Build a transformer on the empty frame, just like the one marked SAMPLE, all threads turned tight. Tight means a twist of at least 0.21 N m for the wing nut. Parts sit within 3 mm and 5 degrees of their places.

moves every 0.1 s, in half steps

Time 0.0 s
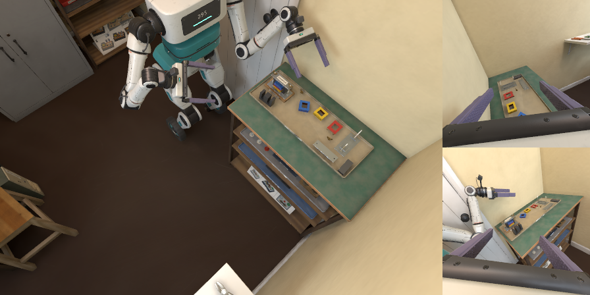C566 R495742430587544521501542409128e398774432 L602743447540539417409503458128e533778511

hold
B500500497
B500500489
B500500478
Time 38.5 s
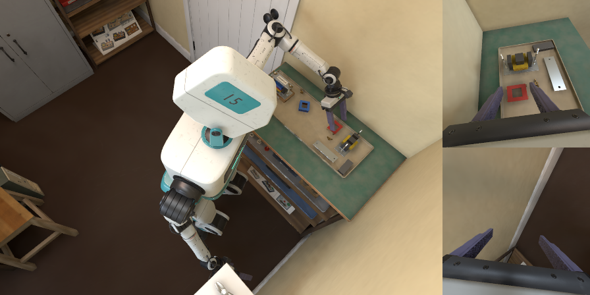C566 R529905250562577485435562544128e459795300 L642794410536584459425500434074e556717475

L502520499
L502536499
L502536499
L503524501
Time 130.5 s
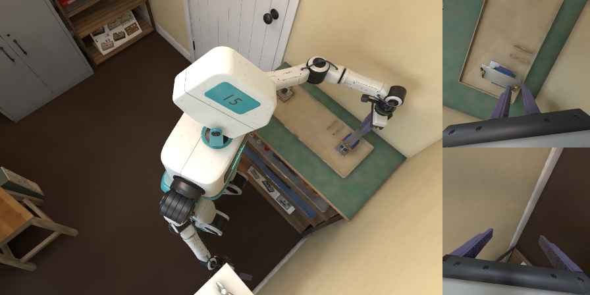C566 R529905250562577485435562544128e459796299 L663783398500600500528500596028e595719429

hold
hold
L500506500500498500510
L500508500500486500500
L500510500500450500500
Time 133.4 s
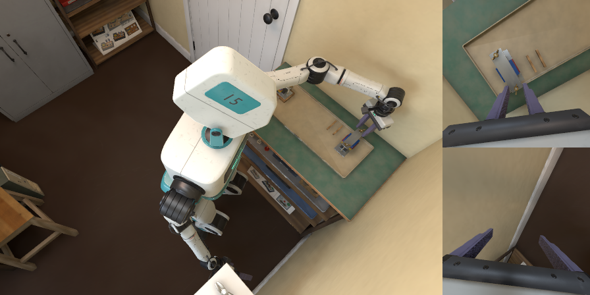C566 R529905250562577485435562544128e459795299 L663785398500600500458500591037e595719430

L500500500500398500500
L500500500500398500500
L500500500500400500500
L500500500500400500500
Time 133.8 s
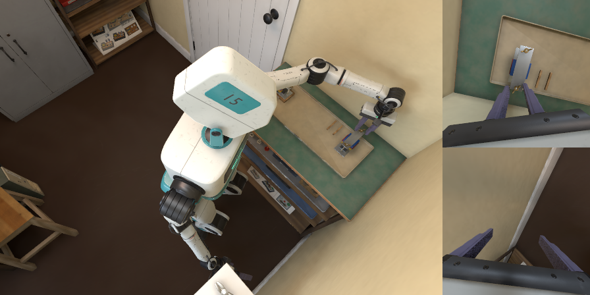C566 R529905250562577485435562544128e459795299 L663786398500600501406500535037e595720429

L500500500500400500500
L500500500499398498500
L500500500499398498500
L500500500500400500500
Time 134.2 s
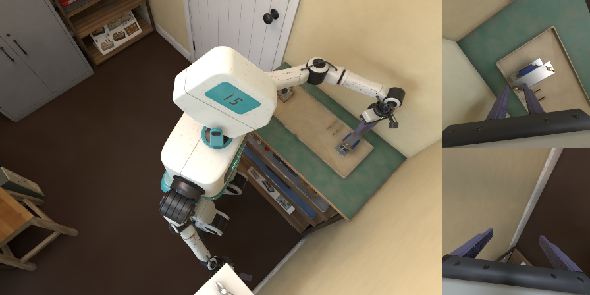C566 R529905250562577485435562544128e459795299 L663786398500600500408500460037e595720430

L500500500500406500500
L500500500500442500500
L500500500500480500500
hold
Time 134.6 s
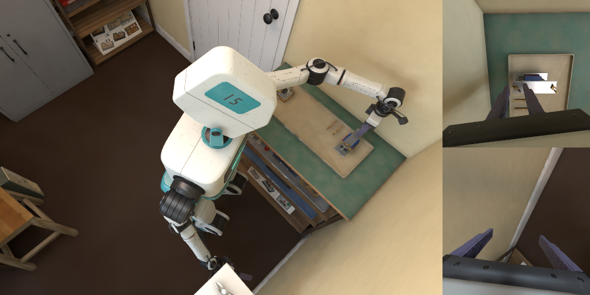C566 R529905250562577485435562544128e459795299 L663786398500600500435500424037e595720429

hold
L500500500500506500463
L500500500500514500500
L500500500500548500500e499492503
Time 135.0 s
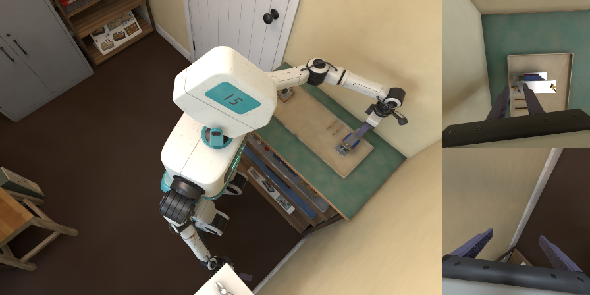C566 R529905250562577485435562544128e459795299 L663786397500600500432500427030e595720429

L500502500500584500500
L500500500498598501500
L500502500498600501500
L500502500500602500500
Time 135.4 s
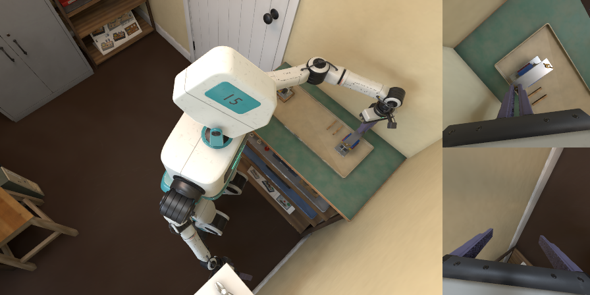C566 R529905250562577485435562544128e459795299 L663786398500600500401500487010e595719429

L500502500500602500500
L500502500500600500500
L500502500500600500500
L500502500500602500500
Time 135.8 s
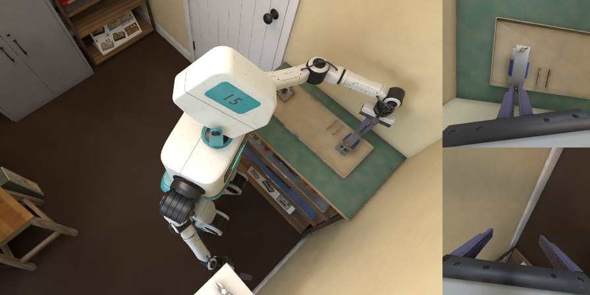C566 R529905250562577485435562544128e459795299 L663786398500600500420500560010e595720429

L500502500500602500500
L500502500500600500500
L500502500500600500500
L500502500500602500500
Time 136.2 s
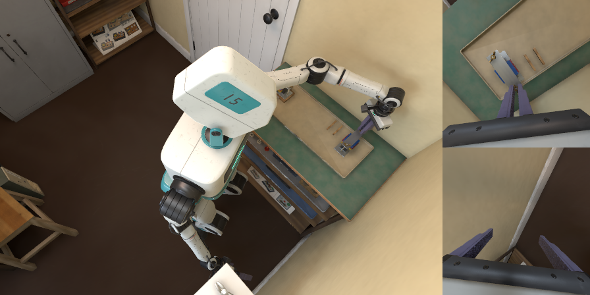C566 R529905250562577485435562544128e459795299 L663786398500600500485500599010e595720430

L500502500500594500500
L500502500500558500500
L500502500500520500500
hold
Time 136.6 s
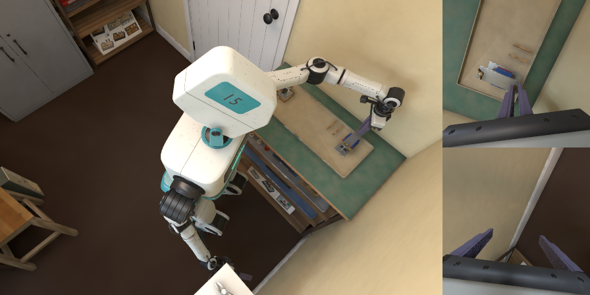C566 R529905250562577485435562544128e459795299 L663786398500600500530500595010e595720430

hold
L500502500500496500527
L500502500500486500500
L500502500500450500500
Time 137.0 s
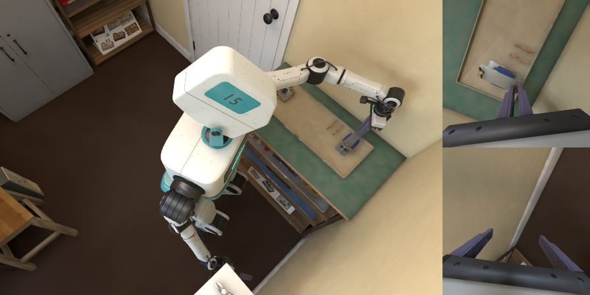C566 R529905250562577485435562544128e459795299 L663786398500600500521500598010e595720430

L500502500500416500500
L500502500500400500500
L501500497500398500500
L499500498500398500500
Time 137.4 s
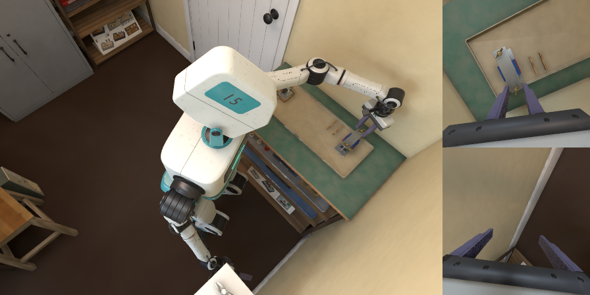C566 R529905250562577485435562544128e459795299 L663786397500600500449500586037e595720429

L500500500500398500500
L501500502500400500500e499494503
L500500500500400500500
L500498500500398500500
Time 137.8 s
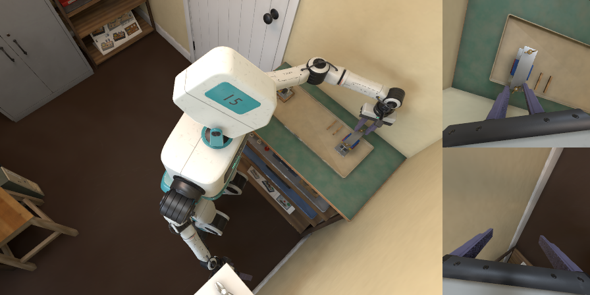C566 R529905250562577485435562544128e459796299 L663786397500600500403500526037e595719429

L500500500499398498500
L500500500499400498500
L500500500500400500500
L500500500500400500500
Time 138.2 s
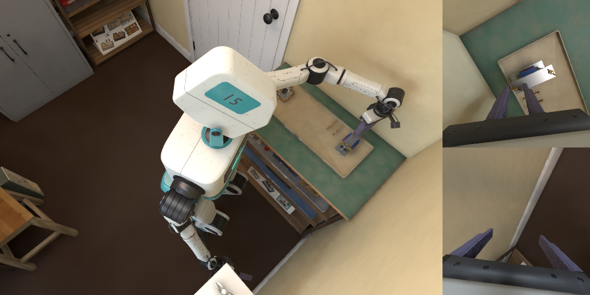C566 R529905250562577485435562544128e459796299 L663786397500600500413500451037e595720430

L500500500500406500500
L501500502500442500500
L500500500500480500500
hold
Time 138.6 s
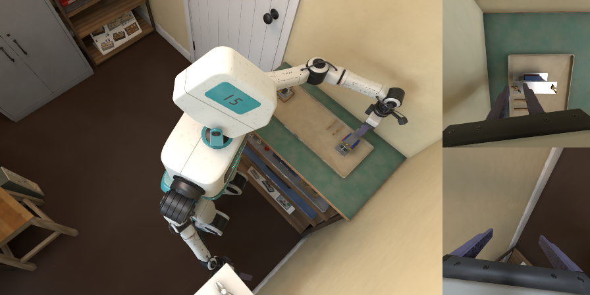C566 R529905250562577485435561544128e459796299 L663786398500600500435500424037e595720430

L500500500
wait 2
L500500500500504500463
L500500500500508500500
L500500500500510500500
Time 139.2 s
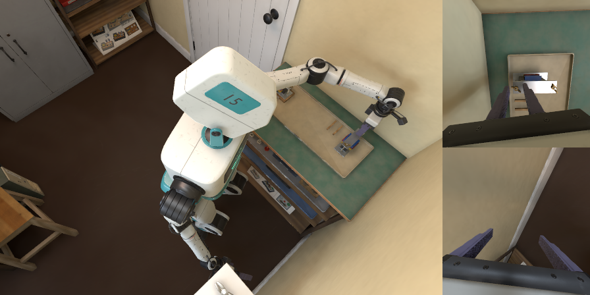C566 R529905250562577485435562544128e459796299 L663786398500600500433500426037e595720430

L500500500500516500500
L500500500500554500500
L500500500500594500500
L500500500500612500500
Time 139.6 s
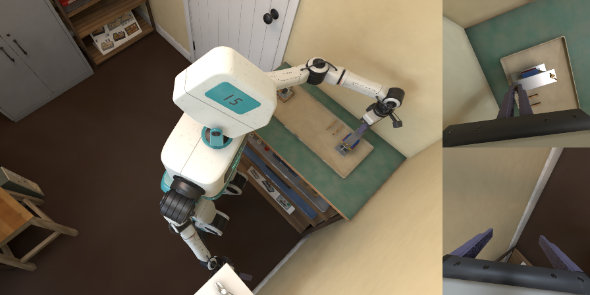C566 R529905250562577485435562544128e459796299 L663786398500600500409500458011e595720430

L500500500500616500500
L500500500500618500500
L500500500500616500500
L500500500500616500500
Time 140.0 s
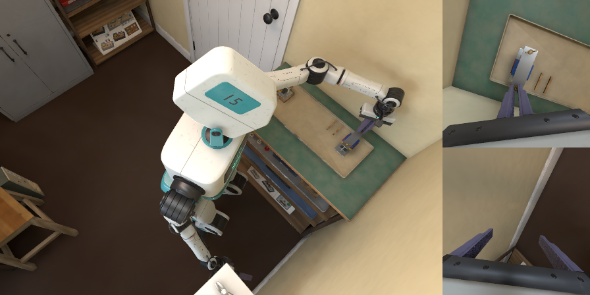C566 R529905250562577485435562544128e459796299 L663786398500600500410500544011e595720430

L500500500500616500500
L500500500500616500500
L500500500500616500500
L500500500500618500500
